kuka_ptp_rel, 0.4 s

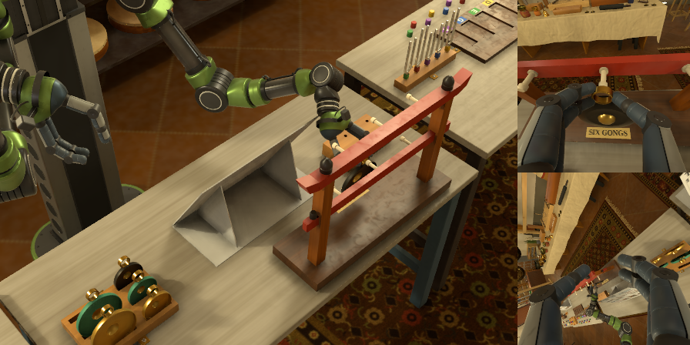R joints 24 79 92 65 -96 159, 670 -318 710, 58 34 -74, -45 -63 -64, 40, tips 0 -28 145, 12 28 147, -12 29 146. L joints 30 26 91 57 -89 45, 723 409 220, 86 6 -50, -3 -99 -17, 22, tips 0 19 145, 12 -19 146, -12 -20 146. Torso joints 514. Base. Camera 1518 -728 1587, -50 48 -72, 69 73 1

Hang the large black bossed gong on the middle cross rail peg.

R: GRIP(39.8)
L: PTP_REL {A1 -0.83, A2 0.81, A3 -4.40, A4 2.21, A5 5.70, A6 -5.33}
L: GRIP(6.8)
